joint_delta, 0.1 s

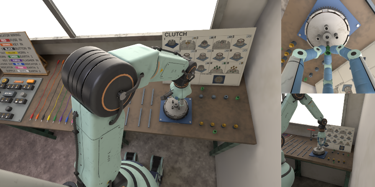R joints 31 18 112 7 41 -46, 362 -231 110, 0 0 -100, 98 17 0, 11, tips 0 -14 146, 11 6 146, -12 6 147. Torso joints 236. Base. Camera 21 -212 810, 45 23 -87, 15 -97 -18

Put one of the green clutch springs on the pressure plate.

R500504501501495499489t500505498i493496497m507496496 B500500500
